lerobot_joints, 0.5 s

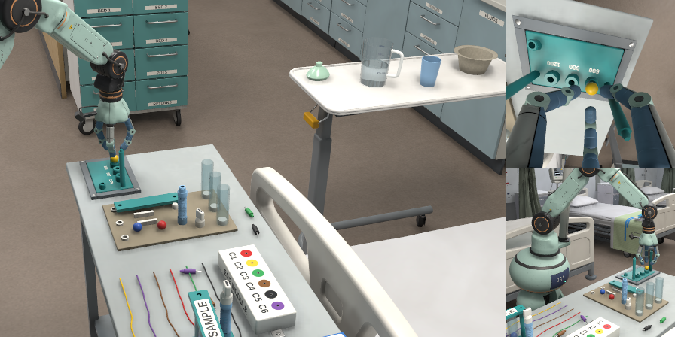R joints -21 28 98 -4 46 -36, 468 188 74, 1 0 -100, 50 87 1, 32, tips 0 -25 147, 21 12 147, -21 12 147. Torso joints 270. Base. Camera -128 -1489 1018, 46 74 -49, 86 -51 5
{"j1.pos": -21.4, "j2.pos": 28.2, "j3.pos": 97.6, "j4.pos": -4.2, "j5.pos": 46.1, "j6.pos": -36.2, "grip.pos": 23, "thumb_x.pos": 0.0, "thumb_y.pos": -24.8, "thumb_z.pos": 146.9, "index_x.pos": 20.7, "index_y.pos": 11.7, "index_z.pos": 146.7, "middle_x.pos": -20.8, "middle_y.pos": 11.8, "middle_z.pos": 146.8, "t1.pos": 269.9, "forward.pos": 0.0, "left.pos": 0.0, "turn_left.pos": 0.0}

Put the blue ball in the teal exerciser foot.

{"j1.pos": -14.9, "j2.pos": 17.4, "j3.pos": 101.2, "j4.pos": -2.8, "j5.pos": 53.3, "j6.pos": -42.7, "grip.pos": 25, "thumb_x.pos": 0.0, "thumb_y.pos": -25.4, "thumb_z.pos": 147.0, "index_x.pos": 21.5, "index_y.pos": 12.2, "index_z.pos": 146.8, "middle_x.pos": -21.6, "middle_y.pos": 12.3, "middle_z.pos": 146.9, "t1.pos": 269.9, "forward.pos": -0.1, "left.pos": 0.0, "turn_left.pos": 0.0}
